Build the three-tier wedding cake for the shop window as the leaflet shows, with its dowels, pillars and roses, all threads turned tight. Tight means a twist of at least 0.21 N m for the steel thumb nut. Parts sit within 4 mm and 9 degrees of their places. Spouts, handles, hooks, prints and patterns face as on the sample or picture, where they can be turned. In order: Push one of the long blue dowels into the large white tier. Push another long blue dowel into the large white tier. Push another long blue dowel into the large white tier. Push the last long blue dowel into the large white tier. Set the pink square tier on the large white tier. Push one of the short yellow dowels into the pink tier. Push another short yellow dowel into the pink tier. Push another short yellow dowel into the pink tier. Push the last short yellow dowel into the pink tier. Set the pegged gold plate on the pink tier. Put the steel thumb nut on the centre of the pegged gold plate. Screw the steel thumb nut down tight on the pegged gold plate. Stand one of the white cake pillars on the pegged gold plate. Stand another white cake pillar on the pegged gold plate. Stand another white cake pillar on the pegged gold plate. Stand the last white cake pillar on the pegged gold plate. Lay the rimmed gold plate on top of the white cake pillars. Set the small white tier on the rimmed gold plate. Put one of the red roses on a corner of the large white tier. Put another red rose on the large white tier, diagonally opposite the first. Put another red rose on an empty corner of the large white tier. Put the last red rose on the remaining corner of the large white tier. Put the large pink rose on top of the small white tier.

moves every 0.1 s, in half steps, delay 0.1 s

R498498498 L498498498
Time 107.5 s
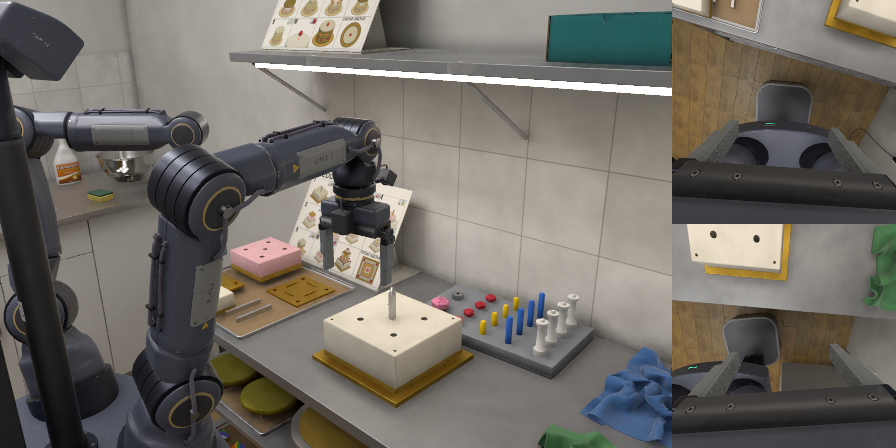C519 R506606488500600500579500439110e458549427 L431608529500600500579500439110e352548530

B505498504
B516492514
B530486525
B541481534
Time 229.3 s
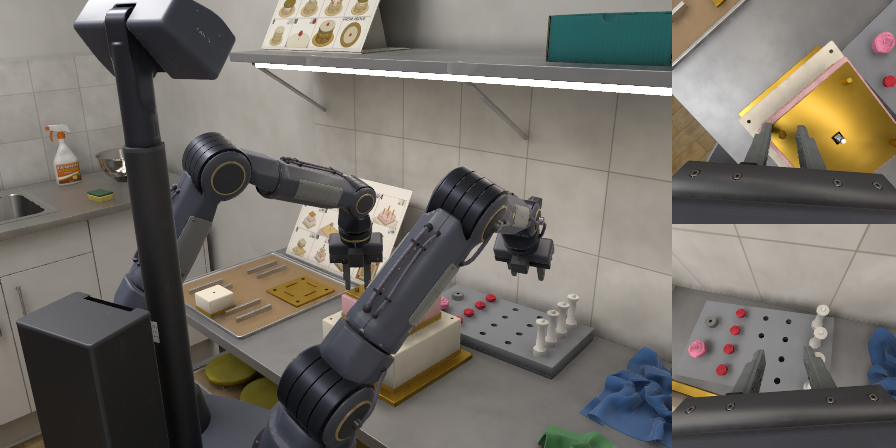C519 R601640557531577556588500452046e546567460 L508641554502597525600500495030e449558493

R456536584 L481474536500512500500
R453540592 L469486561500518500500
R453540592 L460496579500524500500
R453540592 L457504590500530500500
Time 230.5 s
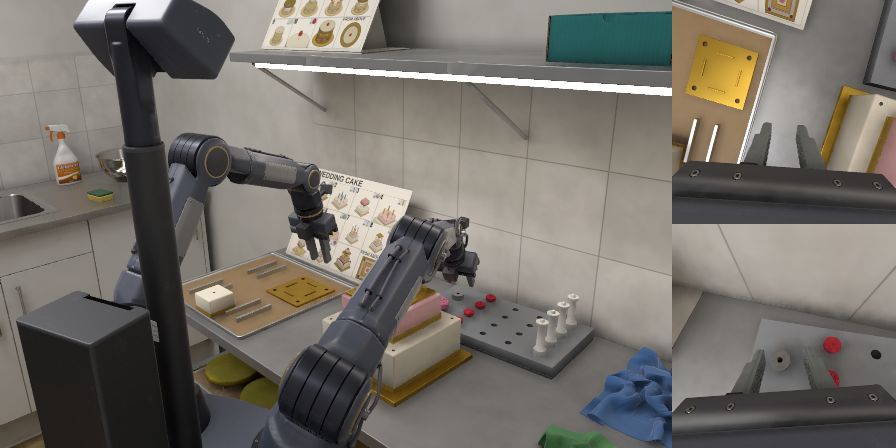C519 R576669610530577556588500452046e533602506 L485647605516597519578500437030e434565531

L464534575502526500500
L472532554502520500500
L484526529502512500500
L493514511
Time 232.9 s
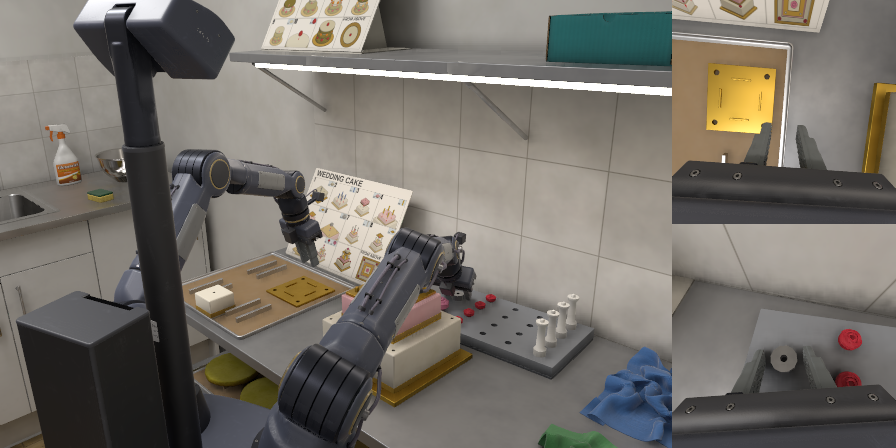C519 R576678611530577557588500452046e533607507 L479655618519597517567500426030e431573542

R498498496500500500460
R498498496
R500496498500500498465
hold
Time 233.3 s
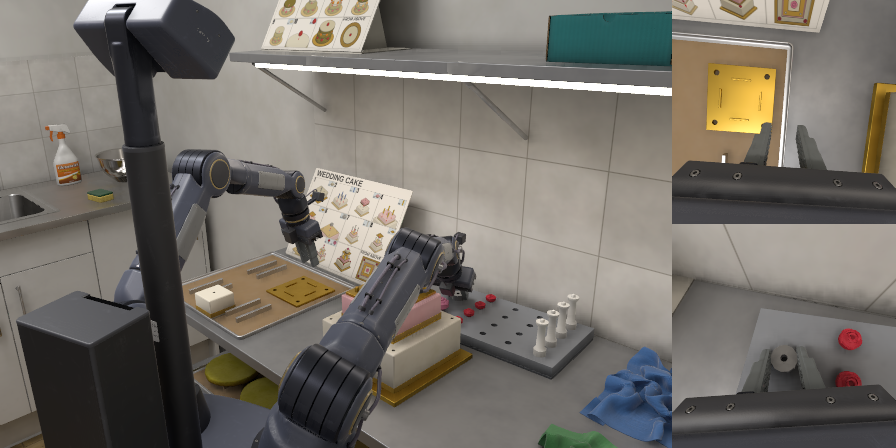C519 R576678611530577557588500452030e533607507 L479655618519597517567500426030e431573542

R498488498500500500500
R498472496
R493446492
R487422485500504500500e497450482
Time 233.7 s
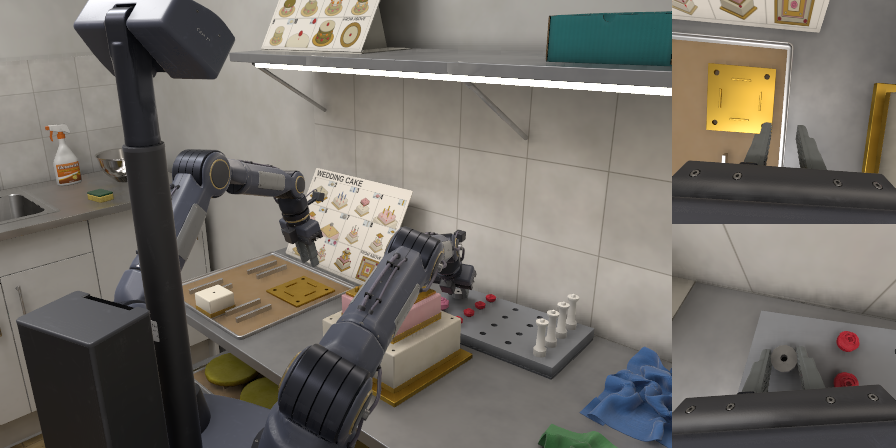C519 R576674611531577556588500452030e532603506 L479655618519597517567500426030e431573542

R478414472500506500500
R466414455500508500500
R455422443500508500500
R447428436500508500500
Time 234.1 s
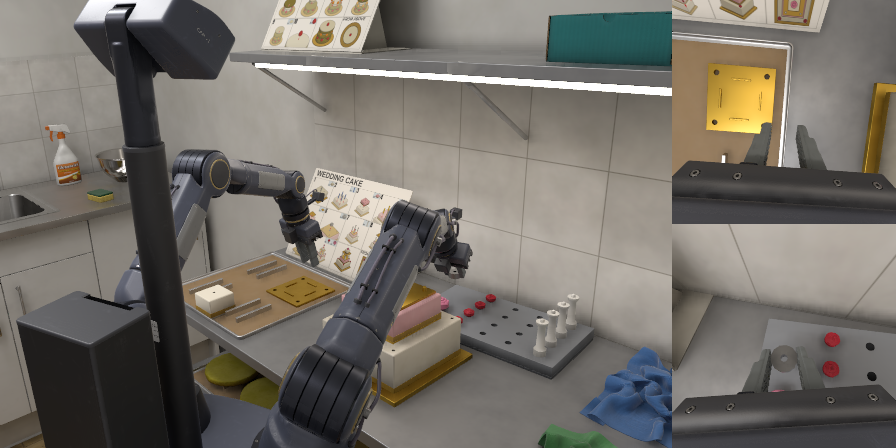C519 R570656604533576555586500448030e528583498 L479655618519597517567500426030e431573542

R444436432500510500500
R442442428498510500500
R440448425498510500500
R438454423500510500500
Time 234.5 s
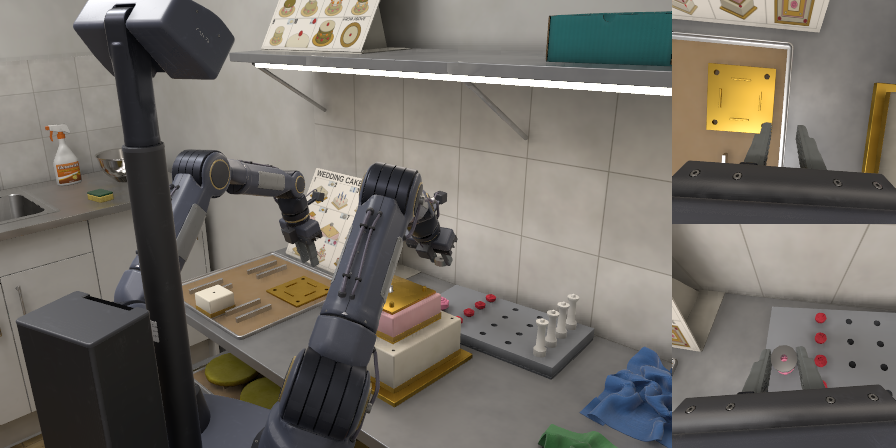C519 R558643589537576553582500443030e517565486 L479655618519597517567500426030e432573542

R436460423500510500500
R434462421498510500500
R436468421498510500500
R433474419500510500500
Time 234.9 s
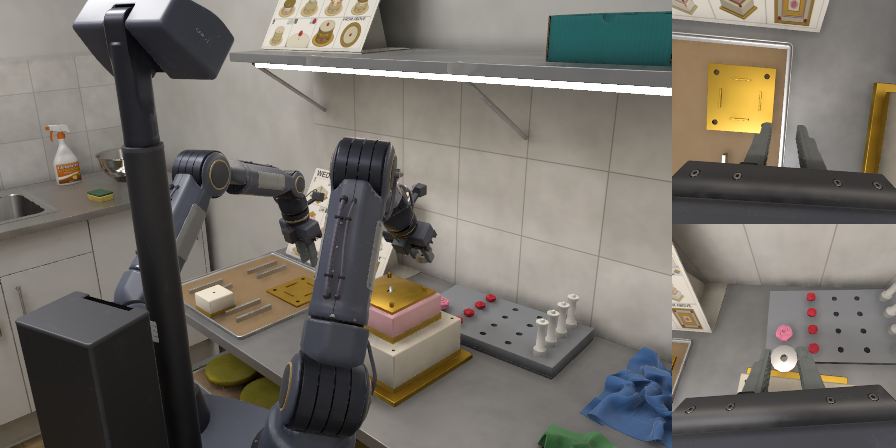C519 R544634573541576550578500437030e506554472 L479655618519597517567500426030e432573542

R433484417500508500500
R435496419498508500500
R447510436498508500500
R467524460
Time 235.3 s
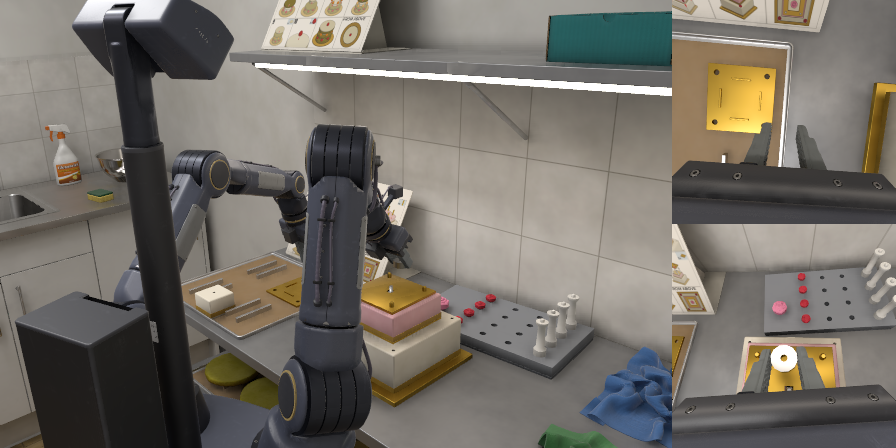C519 R530632556543577548574500432030e499548459 L479655617519597517567500426030e432573542

R484524481
hold
hold
hold
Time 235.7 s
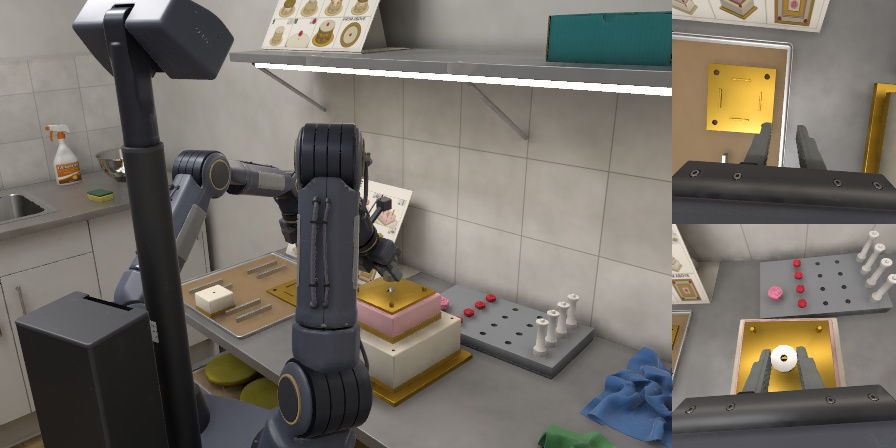C519 R527636552544577547573500431030e498548459 L479655618519597517567500426030e432573542

R500508498
R500518496
R500520496
R498518498
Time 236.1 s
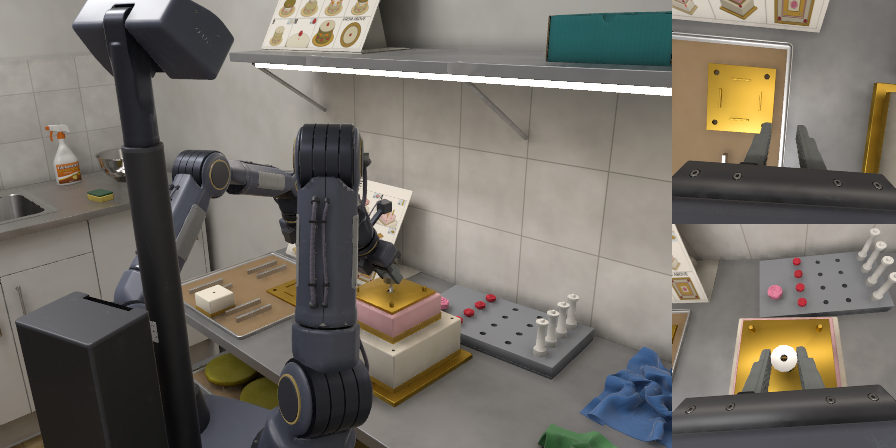C519 R527638552544577547573500431030e496548461 L479655618519597517567500426030e432573542

R498516498
R500514498500504502500
R498510498500514502500
R498502496502528500500
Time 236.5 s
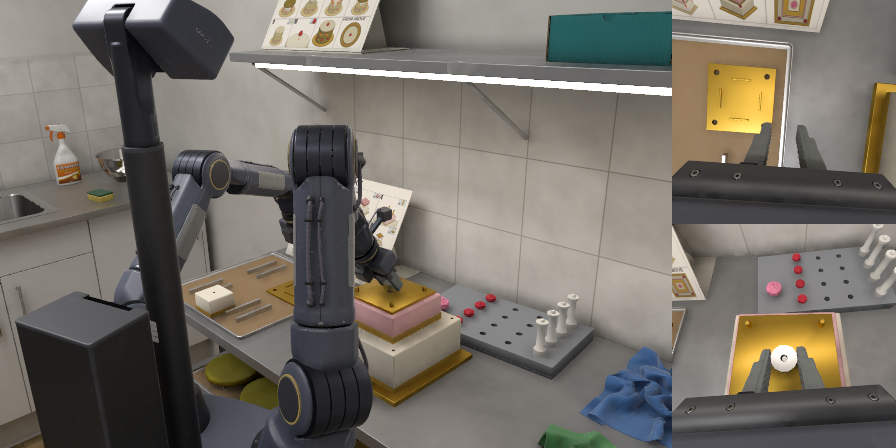C519 R527642552546577545570500428030e494549464 L479655618519597517567500426030e432573542

R498500496500534500500
R498500496500534500500
R498500496500534500500e478514532
R498500496500534500500
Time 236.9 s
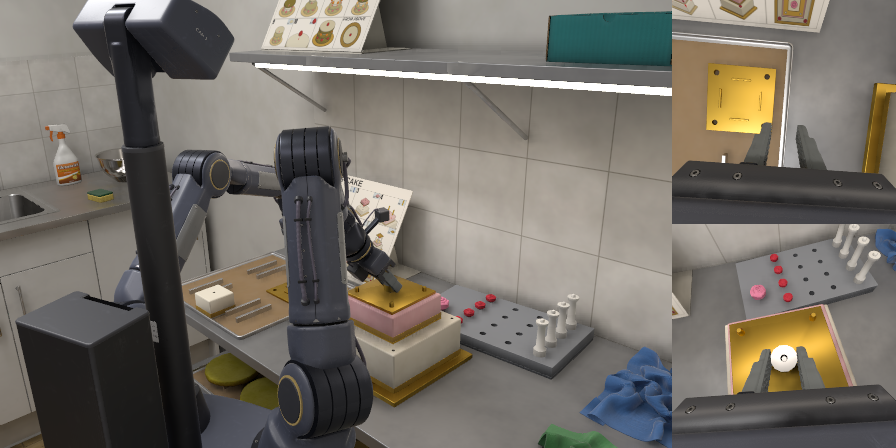C519 R528642552556577532549500413030e488551469 L479655618519597517567500426030e432573542

R498500496500536500500
R498500496500534500500
R498500496500534500500
R498500496500534500500
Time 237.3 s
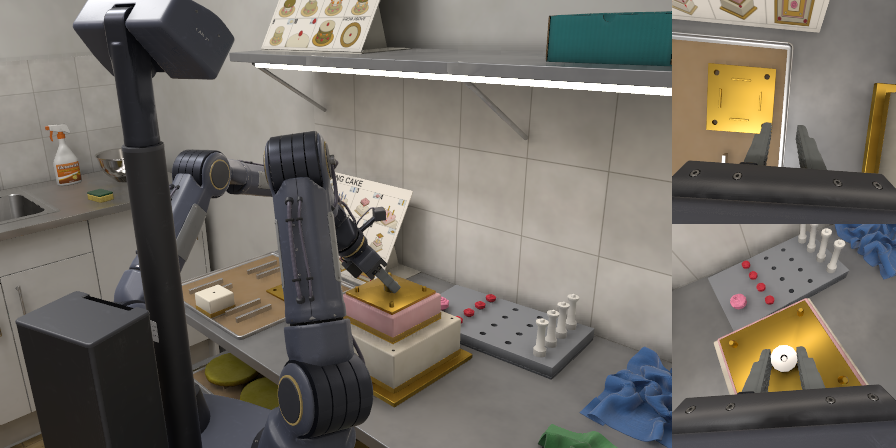C519 R528642552562577518528500404030e483555476 L479655618519597517567500426030e432573542

R498500496500534500500
R498500496500534500500
R498500496500522500500
hold
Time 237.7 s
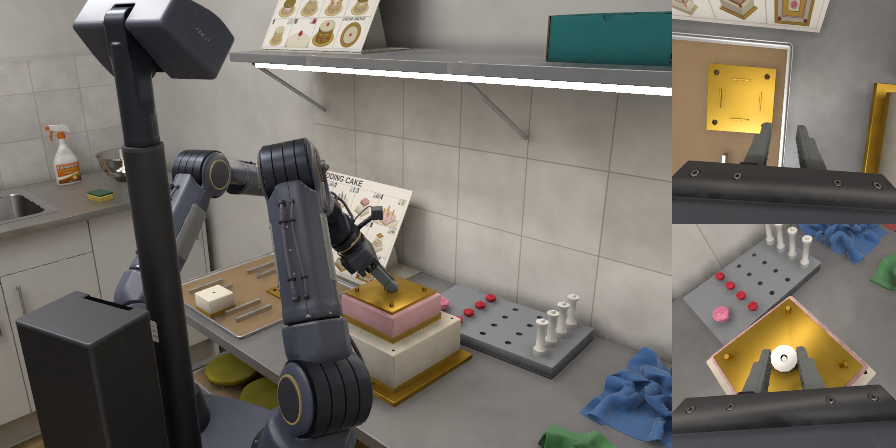C519 R528642551564576502504500400030e481559482 L479655618519597517567500426030e432573542

hold
R498500498500500500510
hold
hold
hold
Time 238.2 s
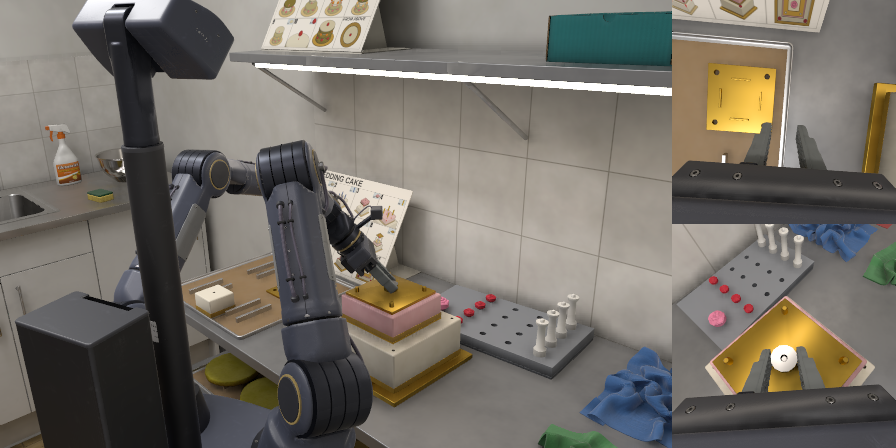C519 R527642551564577502503500400039e480559482 L479655618519597517567500426030e432573542

hold
hold
R500500496500500502500
R500500496501498508500
R502500498499498516500
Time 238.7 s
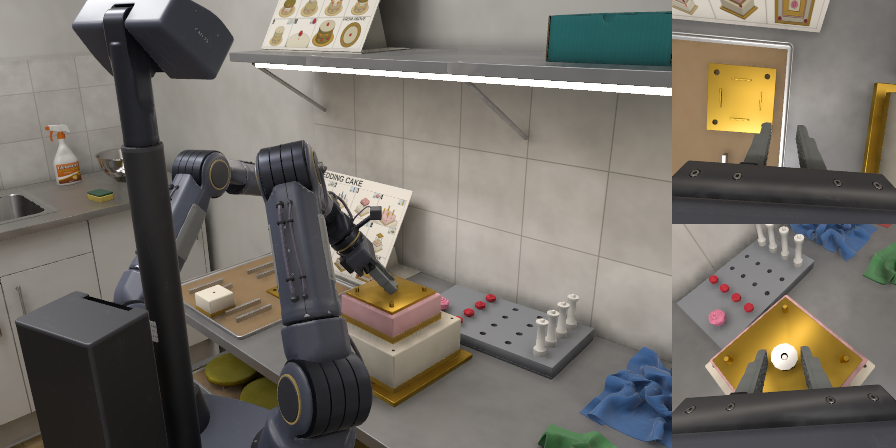C519 R527642551563577502503500400040e482558481 L479655618519597517567500426030e432573542

R502498498498496524500
R500500498499496532500
R498500498497496536500
R498500498497494538500
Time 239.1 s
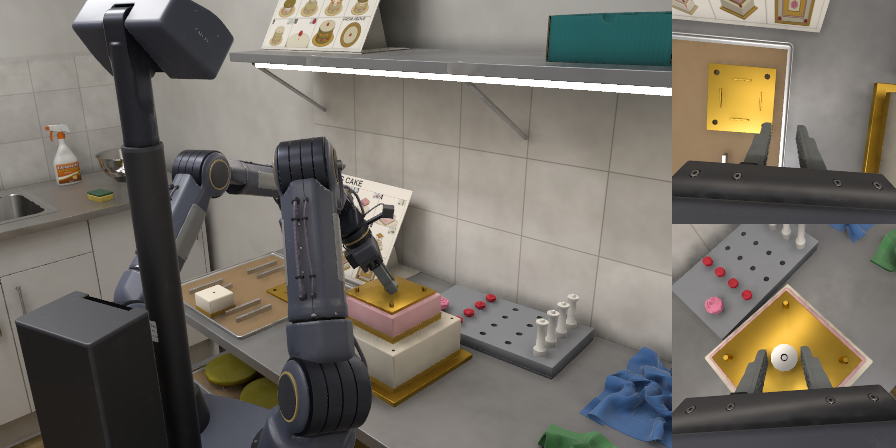C519 R527643551547588502505500400040e493556479 L479655618519597517567500426030e432573542

R496502496497494538500
R498502496497494538500
R498504498497496538500
R498502498499496536500
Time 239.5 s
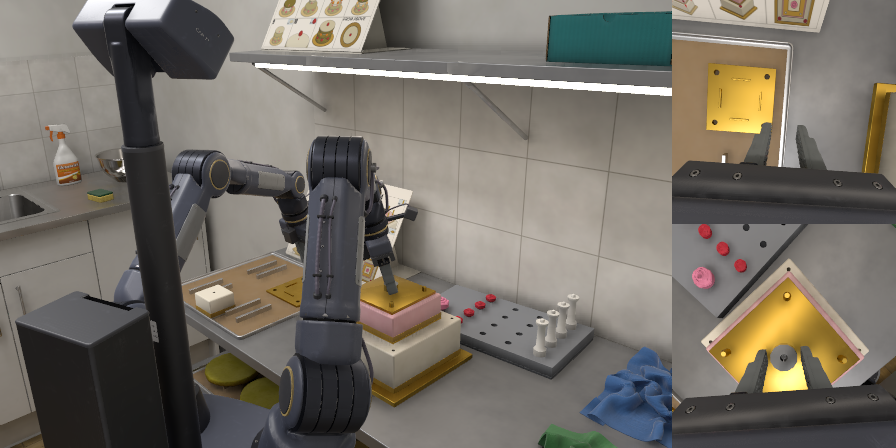C519 R527643551520598501510499401040e505557478 L479655618519597517567500426030e432573542

R496502496498496528500
R498502496498490520500
R498500498499456510500
R500500498500418502500
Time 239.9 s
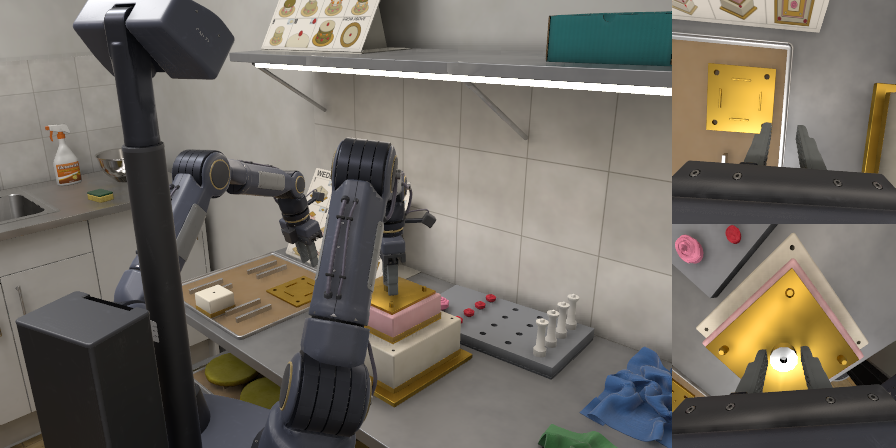C519 R526644551500600500526500404040e512558478 L479655618519597517567500426030e432573542

R500498498500400500500
R500498498500396500500
R500500498500396500500
R498500498500394500500
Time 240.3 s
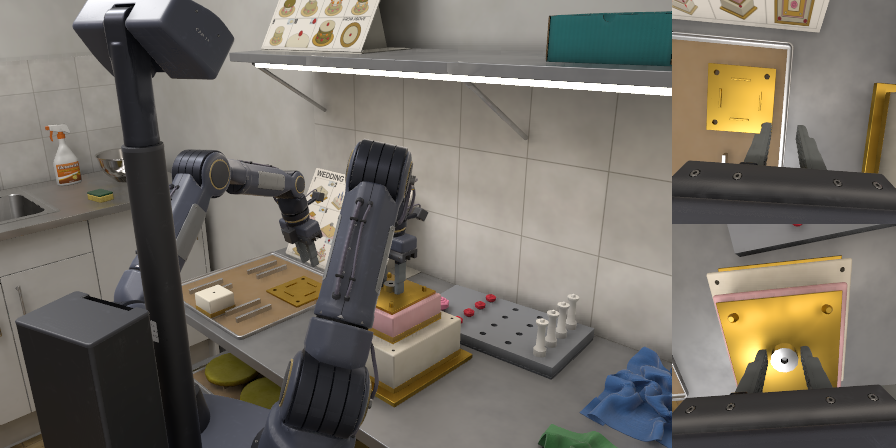C519 R526644551500600500580500440040e518559477 L479655618519597517567500426030e432573542

R498498498500396498500
R500498498500396498500
R500500496500396500500
R500500498500394500500
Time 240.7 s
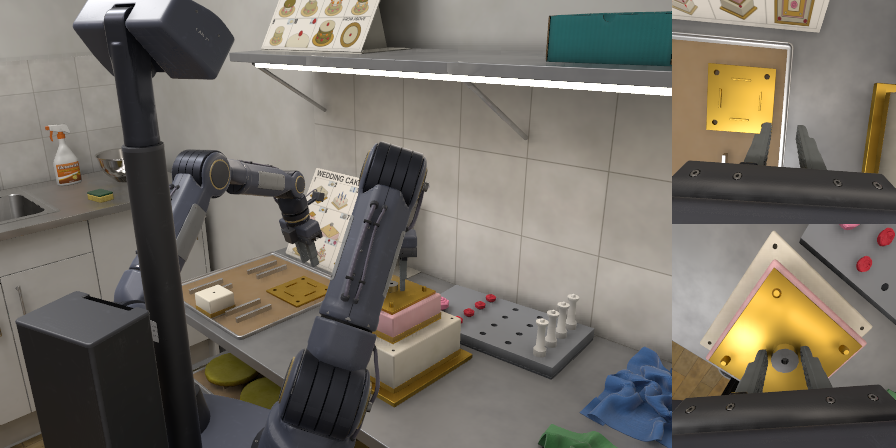C519 R526644551500600500597500524040e523561476 L479655618519597517567500426030e432573542

R500498498500398500500
R498498498500398500500
R500498498500398500500
R500500498500396500500
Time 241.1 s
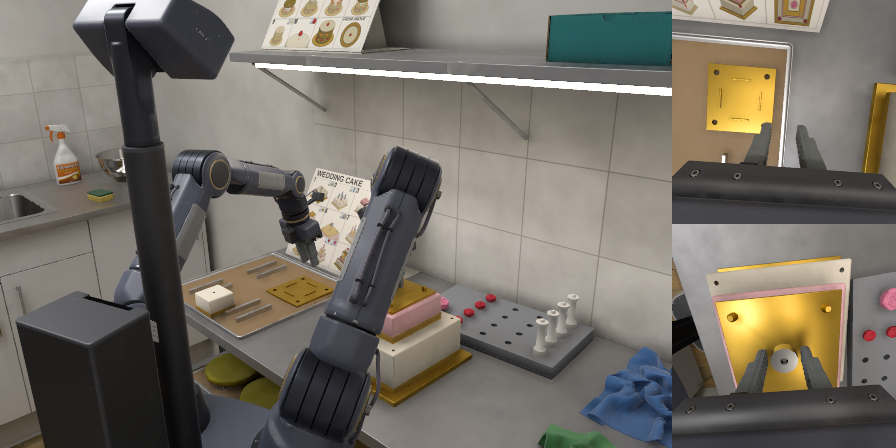C519 R526644551500600500560500580040e528563476 L479655618519597517567500426030e432573542

R500500498500396500500
R498498498500396500500
R498498498500398500500
R500498498500398500500
